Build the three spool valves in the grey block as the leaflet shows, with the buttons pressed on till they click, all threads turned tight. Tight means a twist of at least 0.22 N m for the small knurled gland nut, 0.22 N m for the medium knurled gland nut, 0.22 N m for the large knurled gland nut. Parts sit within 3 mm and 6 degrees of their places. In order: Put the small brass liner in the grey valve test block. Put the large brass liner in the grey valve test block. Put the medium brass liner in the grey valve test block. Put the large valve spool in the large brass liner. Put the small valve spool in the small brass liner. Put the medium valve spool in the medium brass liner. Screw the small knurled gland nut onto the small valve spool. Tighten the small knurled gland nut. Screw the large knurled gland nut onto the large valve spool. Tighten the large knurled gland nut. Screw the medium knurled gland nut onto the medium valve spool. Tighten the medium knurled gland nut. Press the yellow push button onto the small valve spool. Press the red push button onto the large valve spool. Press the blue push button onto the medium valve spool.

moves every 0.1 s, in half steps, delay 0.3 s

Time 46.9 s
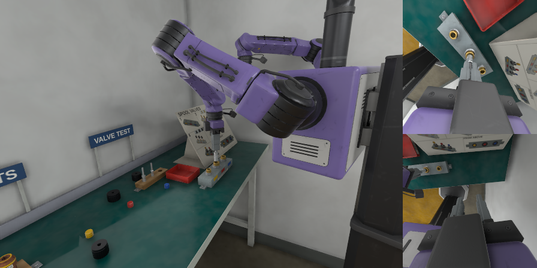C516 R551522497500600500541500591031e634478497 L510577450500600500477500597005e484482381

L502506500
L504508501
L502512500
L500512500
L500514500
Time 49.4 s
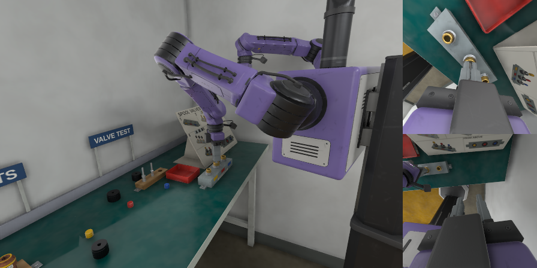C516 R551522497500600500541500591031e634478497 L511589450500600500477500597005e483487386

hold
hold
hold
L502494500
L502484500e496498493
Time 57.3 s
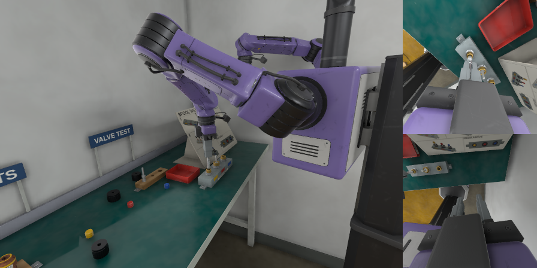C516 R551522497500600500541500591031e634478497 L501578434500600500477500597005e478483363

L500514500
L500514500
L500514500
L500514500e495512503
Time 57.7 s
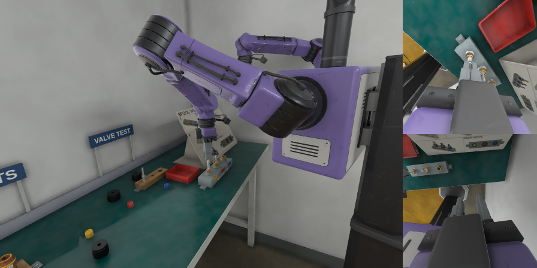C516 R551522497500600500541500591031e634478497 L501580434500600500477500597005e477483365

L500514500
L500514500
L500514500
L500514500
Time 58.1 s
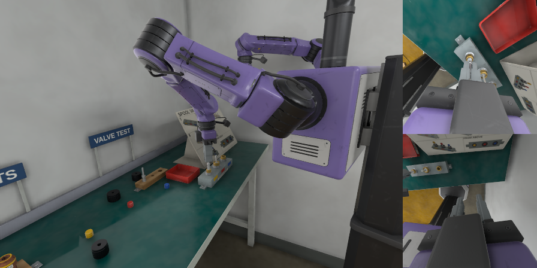C516 R551522497500600500541500591031e634478497 L501583434500600500477500597005e477484366

L500514500
L500514500
L500514500
L500514500
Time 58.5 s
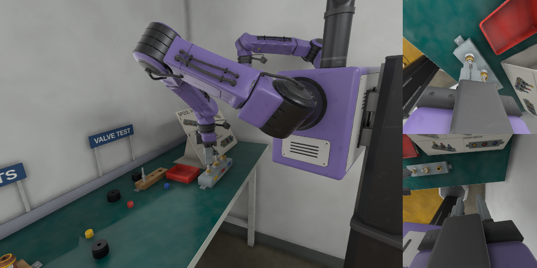C516 R551522497500600500541500591031e634478497 L501585434500600500477500597005e477486366

L500514500
L500512500
L500512500
hold
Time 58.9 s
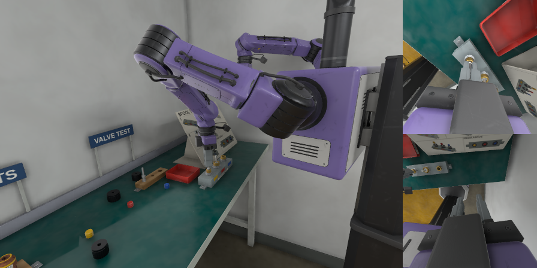C516 R551522497500600500541500591031e634478497 L501588434500600500477500597005e476487368

hold
hold
L500502500500500500512
hold
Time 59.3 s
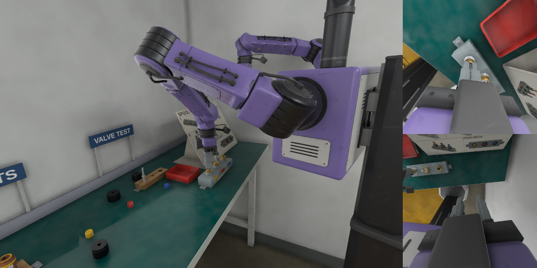C516 R551522497500600500541500591031e634478497 L501589434500600500477500597005e476488369

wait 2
L500498498
L500488498
L500476500e499494487
L500460500e501488482
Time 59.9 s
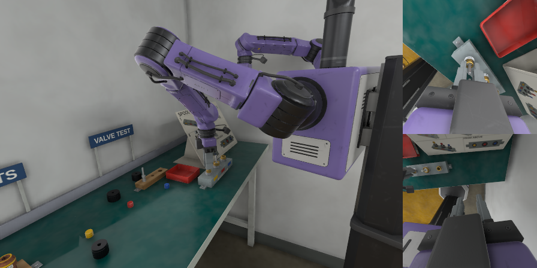C516 R551522497500600500541500591031e634478497 L501590434500600500477500597017e476488369

L496450501e502484476
L469448498
L438452499500500500506
L405466498
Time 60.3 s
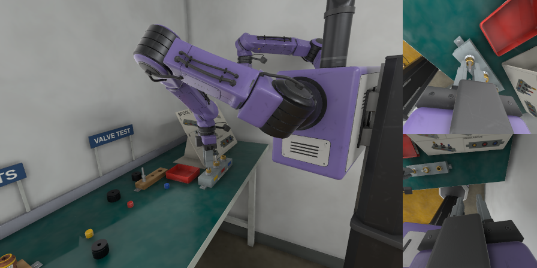C516 R551522497500600500541500591031e634478497 L501586434500600500477500597017e476487367

L385480497e484522459
L375490497e482530464
L371494496e484530473
L373494496e488526482
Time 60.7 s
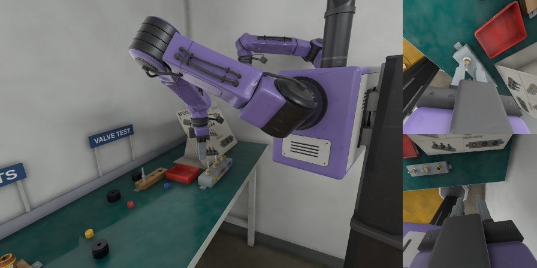C516 R551522497500600500541500591031e634478497 L493578433500600500477500597023e476485360

L373496496e488526491
L373496496e490526499
L373496496e490526506
L379498496
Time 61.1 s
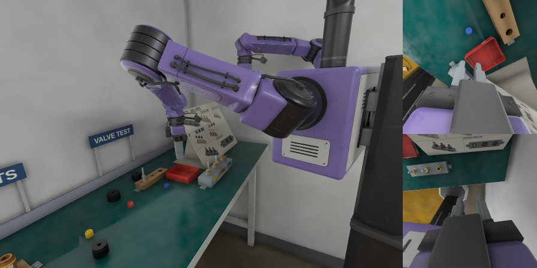C516 R551522497500600500541500591031e634478497 L470576433500600500477500597023e473490355

L387502498
L412512498
L436520500
L465524501
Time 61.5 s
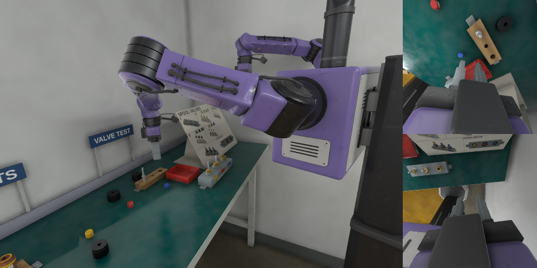C516 R551522497500600500541500591031e634478497 L448575432501600500477500597023e471495355

L484524500
hold
hold
hold
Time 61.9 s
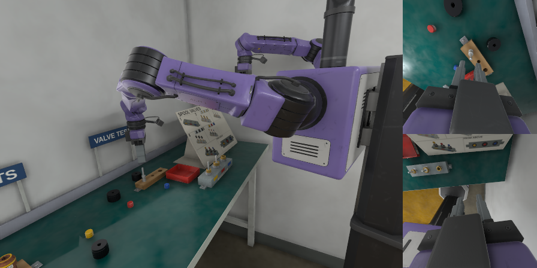C516 R551522497500600500541500591031e634478497 L435578432501600500477500597023e470498359

L502500500
hold
hold
hold
L500508502
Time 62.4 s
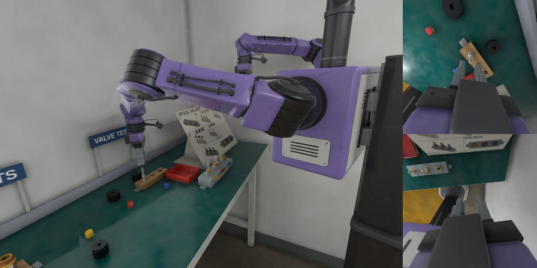C516 R551522497500600500541500591031e634478497 L435580432500600500477500597023e470499360

L500518502
L500532502
L500540502e495524505
L500542500e494524507
L500540500
L500530500
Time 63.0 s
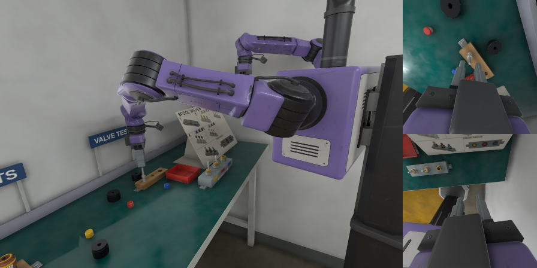C516 R551522497500600500541500591031e634478497 L435583432500600500477500597023e470500361

L500522500
hold
hold
hold
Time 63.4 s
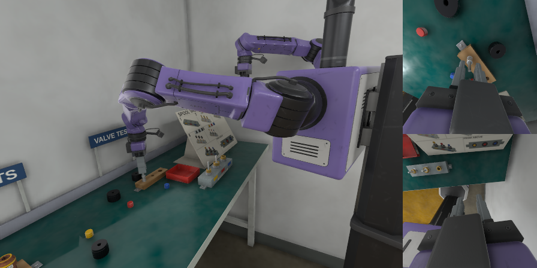C516 R551522497500600500541500591031e634478497 L435590432500600500477500597023e469504362

L500500500500500500476
hold
hold
hold
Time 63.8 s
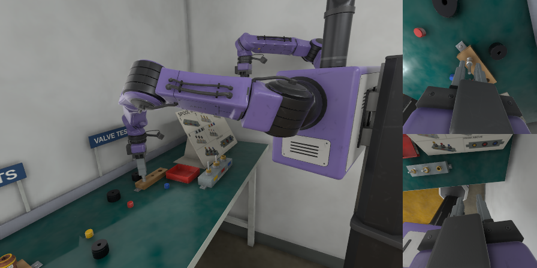C516 R551522497500600500541500591031e634478497 L435591432500600500477500597023e469504362

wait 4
L500490498
L500480498
L500464500
L504450501
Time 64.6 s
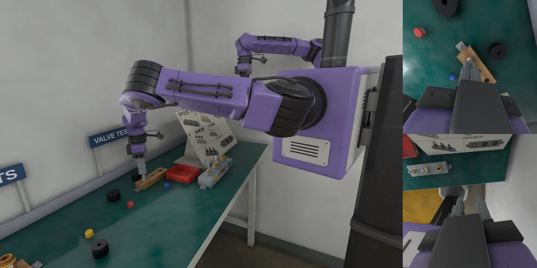C516 R551522497500600500541500591031e634478497 L435591432500600500477500597005e469504362

L519432507
L538422514e509462488
L571432529e512462495
L599450540e513464507
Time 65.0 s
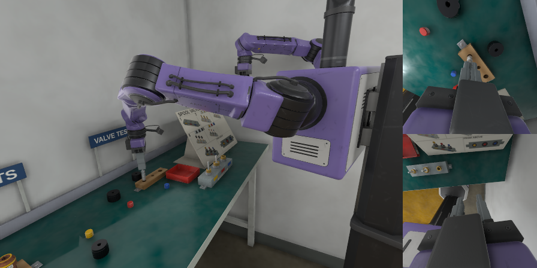C516 R551522497500600500541500591031e634478497 L435585432500600500477500597005e470502361

L618472547e515464520
L624486548e517466529
L628494549e518472536
L625494551e522472545
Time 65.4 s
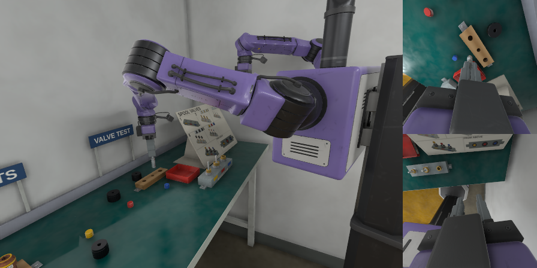C516 R551522497500600500541500591031e634478497 L448574437500600500477500597005e471495360

L625494551e524474552
L626494549e529474557
L628494549e532476560
L628494549e537476563
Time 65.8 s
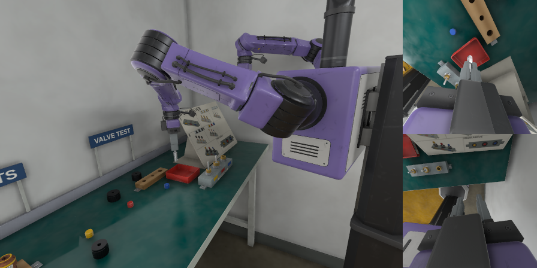C516 R551522497500600500541500591031e634478497 L470572446500600500477500597005e475489366

L628494549e541480566
L626494549e546482570
L622496548e548488568
L614500546e549492566
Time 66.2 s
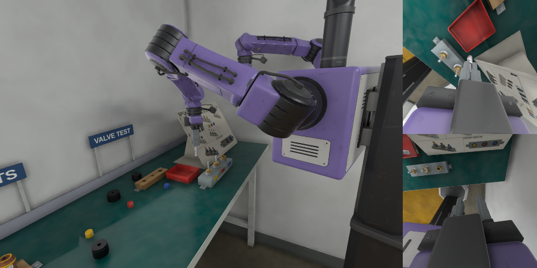C516 R551522497500600500541500591031e634478497 L492572455500600500477500597005e480485377

L592512536
L568522526
L538528514
L517524506
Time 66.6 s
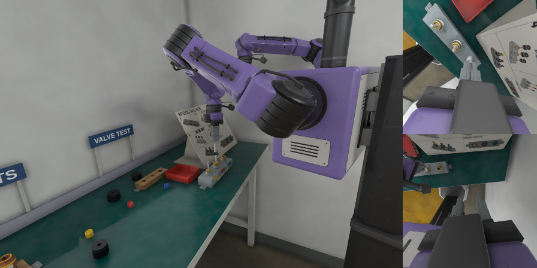C516 R551522497500600500541500591031e634478497 L513571464499600500477500597005e489482389

L503518503
L500512500
hold
hold
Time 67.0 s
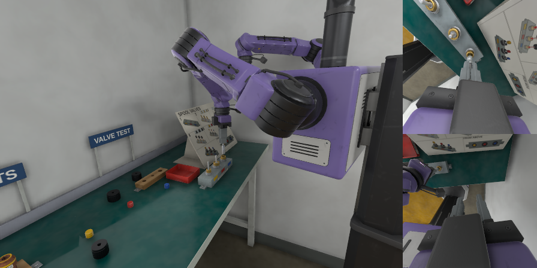C516 R551522497500600500541500591031e634478497 L520576466500600500477500597005e493483396

hold
L498502500
L498504500
L498508500
L500510500
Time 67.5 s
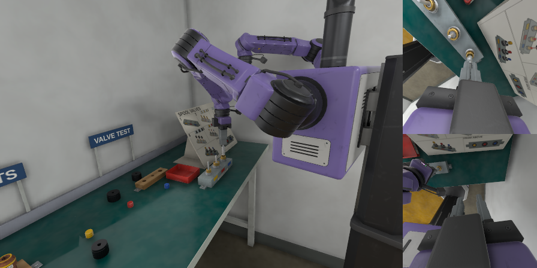C516 R551522497500600500541500591031e634478497 L520577466500600500477500597005e493484396

L500512500
L500512500
L500512500e495512503
L500514500
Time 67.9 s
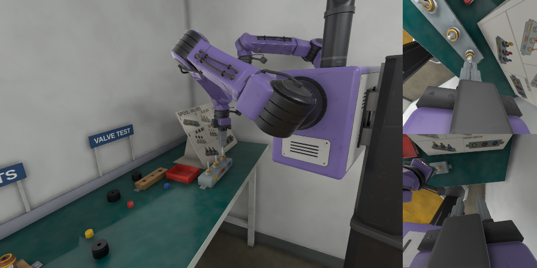C516 R551522497500600500541500591031e634478497 L520578466500600500477500597005e493484396

L500514500
L500514500
L500514500
L500514500
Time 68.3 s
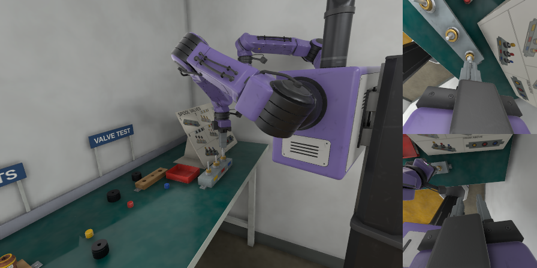C516 R551522497500600500541500591031e634478497 L519581466500600500477500597005e493486397

L500514500
L500514498
L500514498
L500514498
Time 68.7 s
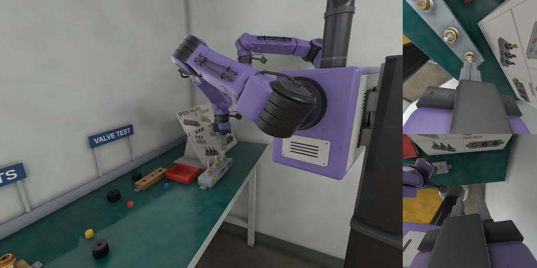C516 R551522497500600500541500591031e634478497 L519583466500600500477500597005e493487398

L500514500
L500514500
L500514500
L500512500
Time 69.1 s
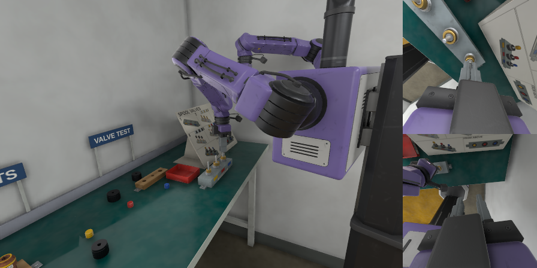C516 R551522497500600500541500591031e634478497 L520586466500600500477500597005e493488399

L500512500
L500512500
L500510500
hold
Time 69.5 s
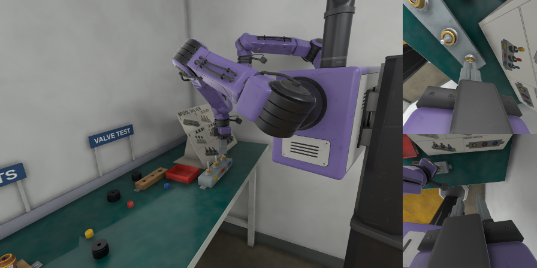C516 R551522497500600500541500591031e634478497 L520588466500600500477500597005e493489400

hold
L500502500500500500512
hold
hold
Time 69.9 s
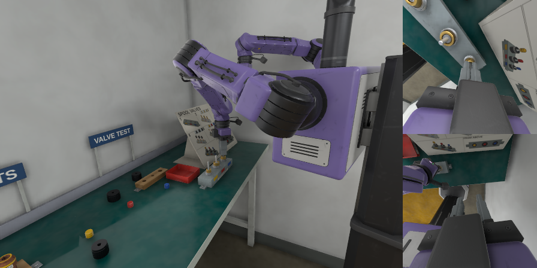C516 R551522497500600500541500591031e634478497 L520589466500600500477500597005e493490400

hold
L500494498
L500484498e493498494
L500470500
L500456500
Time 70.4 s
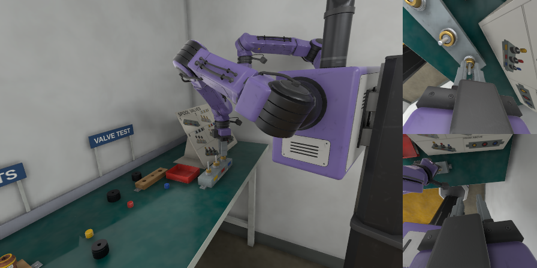C516 R551522497500600500541500591031e634478497 L519590466500600500477500597017e493490400

L494442492
L481428477
L463432453500500500538e474462433
L443454425500498500500e458470415
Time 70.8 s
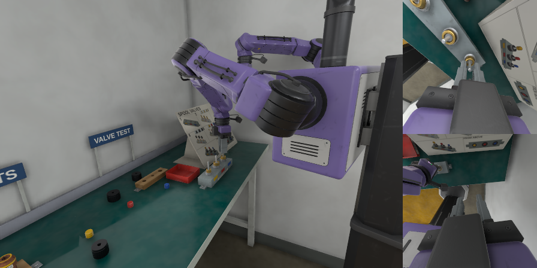C516 R551522497500600500541500591031e634478497 L520585466500600500477500597017e492488399

L429480407498496500500e451482403
L421500397498494500500e450490396
L420510395498492500500e455498393
L420514395498492500500e458504390
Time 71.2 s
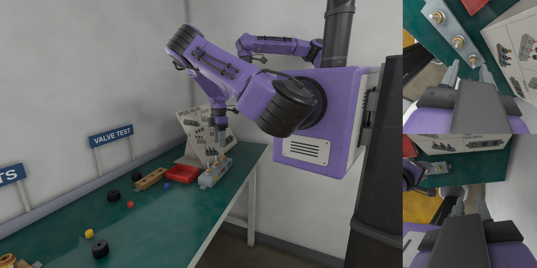C516 R551522497500600500541500591031e634478497 L514574459500600501477499597056e489481388

L420516395498492500500e463512387
L418516394498492500500e470518385
L418518394500492502500e477526382
L418516394500492502500e484532378
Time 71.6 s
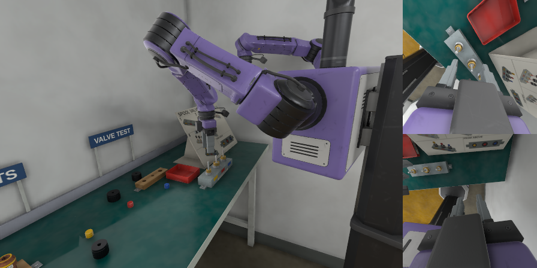C516 R551522497500600500541500591031e634478497 L500575442500600501472499596055e481480370

L420516395498492501500e490540378
L418516394498492500500e498550378
L418518394498492500500e505562375
L418518394498492501500e513574377
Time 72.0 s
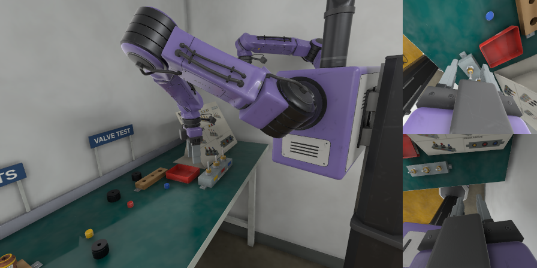C516 R551522497500600500541500591031e634478497 L484577421500600501467499595055e476486343

L422516395498492501500e520594381
L425516400e527634387
L429516407498494500500e541686399
L427518405498494501500e553698421
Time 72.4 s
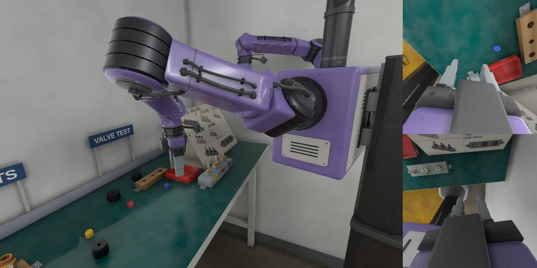C516 R551522497500600500541500591031e634478497 L472580405500600501463499593055e477495326

L422520401498492501500e561656441
L419520390496492501500e559598457
L417518388496490501500
L417518388496490501500
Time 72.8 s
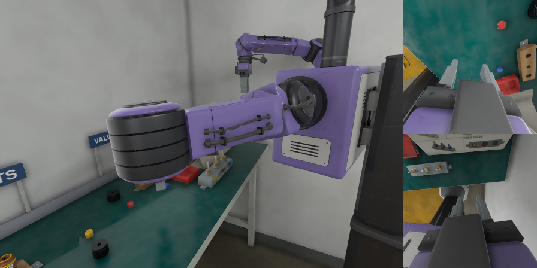C516 R551522497500600500541500591031e634478497 L459582389501600502460499592055e483524307

L417518390498492501500e537546485
L422520395498494501500e527536492
L427524405e519530497
L441530423e512522501
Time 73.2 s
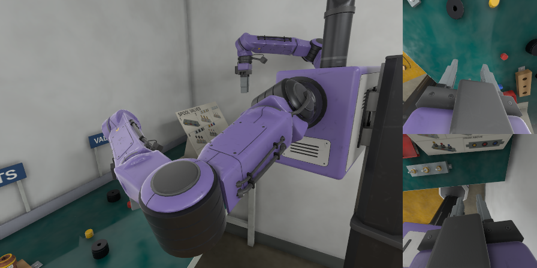C516 R551522497500600500541500591031e634478497 L445585370500600501456499590055e493539301

L457534441498498501500e507520504
L476532467
L489526485
L497516495
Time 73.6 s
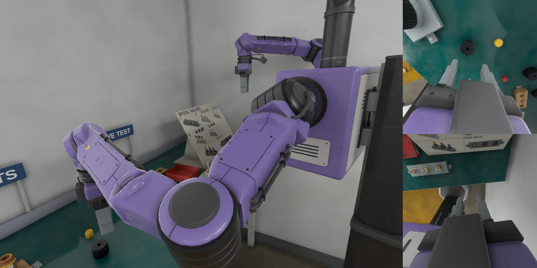C516 R551522497500600500541500591031e634478497 L433589354500600501453499588055e497545300

hold
hold
hold
L500512500
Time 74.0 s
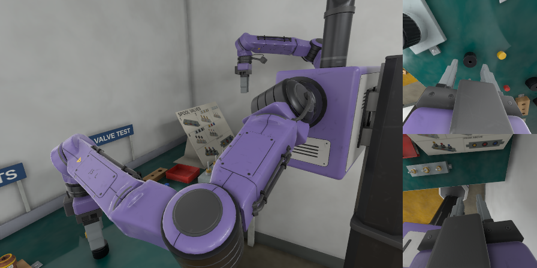C516 R551522497500600500541500591031e634478497 L430594349500600500453500588055e498547300

L498526501
L498542501
L498546501e498496500
L500542500
L500532498
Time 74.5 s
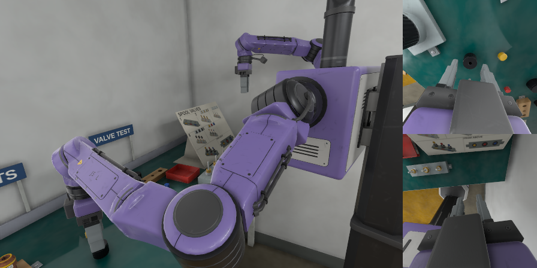C516 R551522497500600500541500591031e634478497 L429596349500600500453500588055e498547301

hold
L500508500
hold
L500500500500500500470
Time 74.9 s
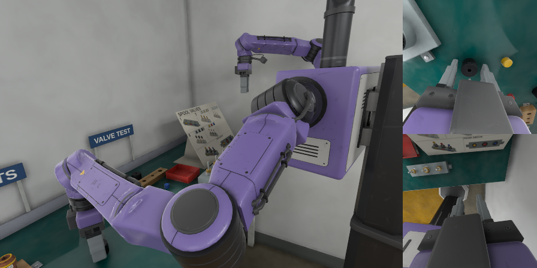C516 R551522497500600500541500591031e634478497 L429603349500600500453500588055e498547301

hold
hold
hold
hold
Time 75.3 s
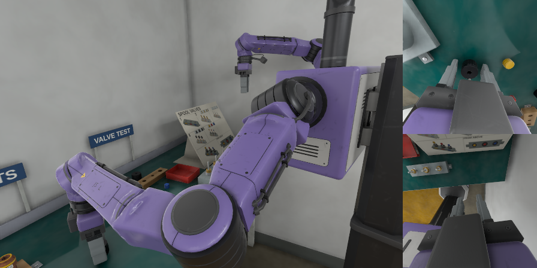C516 R551522497500600500541500591031e634478497 L429604349500600500453500588054e498548301

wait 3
L500490500
L503480503
L518464519
L535456540e497486495
L559456569e493482496
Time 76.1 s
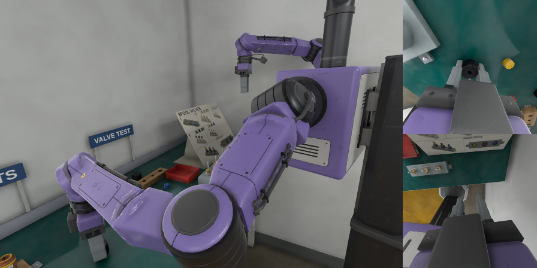C516 R551522497500600500541500591031e634478497 L429604349500600500453500588036e498547301

L576460588500502500500e487478501
L586466599e478468505
L591470604500504498500e468460510
L590472606e456448518
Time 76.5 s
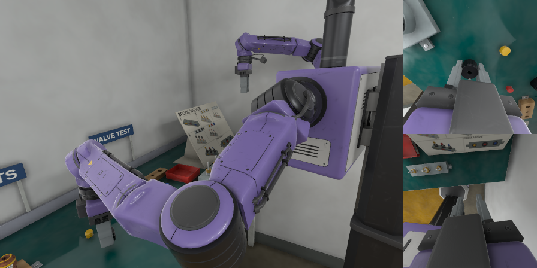C516 R551522497500600500541500591031e634478497 L434597355499600500453500588036e497545300

L592472606500504498500
L592472606
L593472604502504499500
L591470604
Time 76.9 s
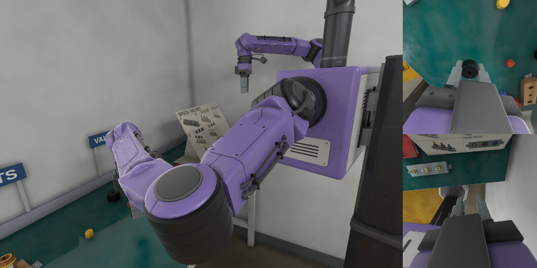C516 R551522497500600500541500591031e634478497 L451591376499600499454500589036e490535302

L591472602502502499500
L591472604500502498500
L590474606
L592472608502504499500e483412636
